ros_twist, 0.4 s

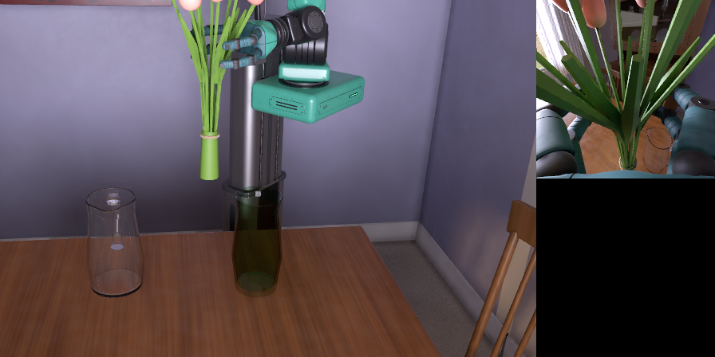R 195 -542 1286, -18 -98 -8, -98 18 1, 89, tips 18 -53 147, 18 52 147, -18 42 146, -18 -42 146. Camera 963 -1427 1539, -53 75 -40, 81 59 3

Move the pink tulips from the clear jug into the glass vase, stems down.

twist: {linear: {x: 0.155, y: 0.115, z: -0.037}, angular: {x: 0.00, y: 0.00, z: -0.03}}
gripper: {position: 0.074}
thumb: {thumb_x: 0.000, thumb_y: 0.000, thumb_z: 0.000}
index: {index_x: 0.000, index_y: 0.000, index_z: 0.000}
middle: {middle_x: 0.000, middle_y: 0.000, middle_z: 0.000}
ring: {ring_x: 0.000, ring_y: 0.000, ring_z: 0.000}
